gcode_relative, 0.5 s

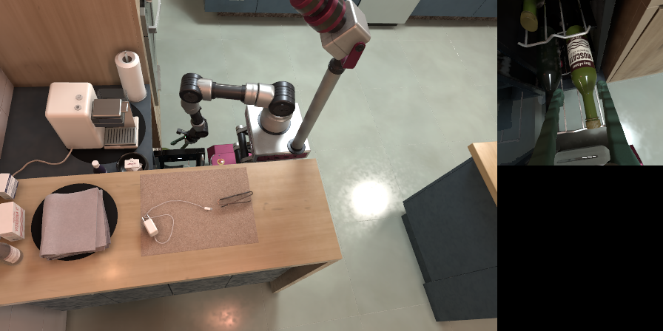R 540 -84 479, 59 0 -80, 0 -100 1, 70. Camera 504 901 2219, -20 -43 -88, -98 15 14

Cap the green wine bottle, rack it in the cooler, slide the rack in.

G91 G1 X-86.0 Y27.6 Z-24.1 A-0.2 B-4.6 C-0.1 S0.0
